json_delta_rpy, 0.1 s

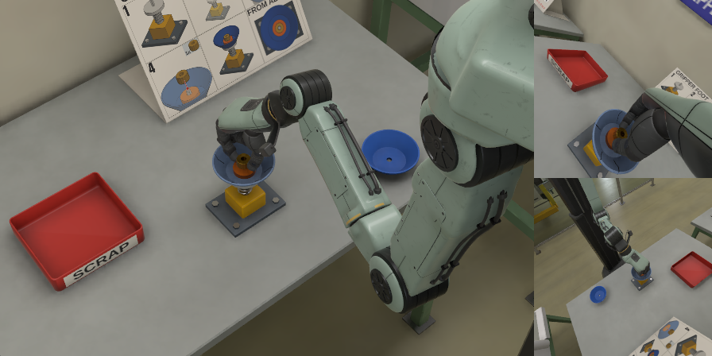R 556 -154 152, -1 -1 -100, 100 3 -1, 10, tips 20 36 149, 21 77 150, 8 54 76, -14 51 68. Base. Camera -127 683 1442, 37 -50 -78, -81 -59 -1

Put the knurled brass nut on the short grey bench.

{"arm": {"position": {"x": -0.3, "y": -0.1, "z": 0.9}, "rotation": {"roll": -0.1, "pitch": -0.2, "yaw": 2.7}, "grip": 0.00}}
